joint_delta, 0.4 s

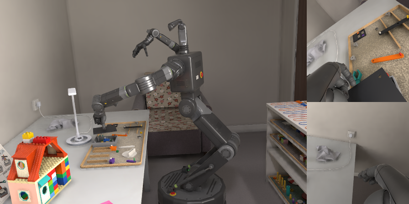R joints 105 61 -63 102 -82 83 -133, 461 -225 478, -5 41 -91, 99 12 0, 96, tips 15 -12 123, 21 106 124, 4 106 125, -13 107 122, -28 104 102. L joints 34 86 -50 78 129 -60 -78, 379 518 104, -3 -1 -100, -59 81 1, 26, tips 16 -19 107, 16 -75 108, 7 -45 62, -10 -42 56, -22 -42 51. Torso joints 285. Base. Camera -648 1992 696, 41 -88 -24, -91 -40 -7

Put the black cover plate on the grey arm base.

L530402507434427407415485t500493498i501508497m500500500r500500500l501501501
